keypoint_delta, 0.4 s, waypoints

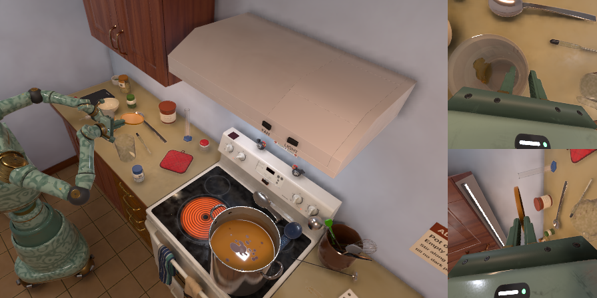R -474 1015 1225, 54 26 80, -15 97 -22, 8. L -680 1276 1542, 49 82 30, 53 0 -85, 28. Base. Camera 1375, 5 69 72, 100 -7 0

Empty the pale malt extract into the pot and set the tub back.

R500500500499508499501492503 L500500500503499496498500504 B500500500
